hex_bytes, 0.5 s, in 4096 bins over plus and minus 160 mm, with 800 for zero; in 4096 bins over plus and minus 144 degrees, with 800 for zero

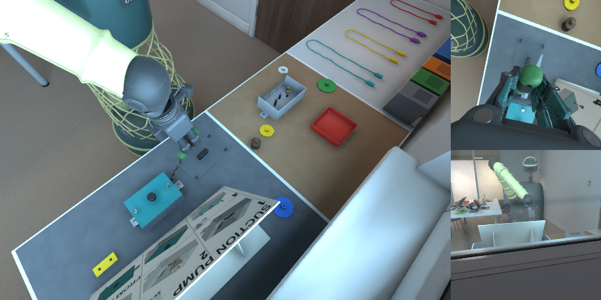R -104 503 292, 13 98 11, 69 -1 -73, 31. Camera 645, -1 89 46, 100 1 0

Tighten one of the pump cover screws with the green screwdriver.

5CA7F467D803730800C24
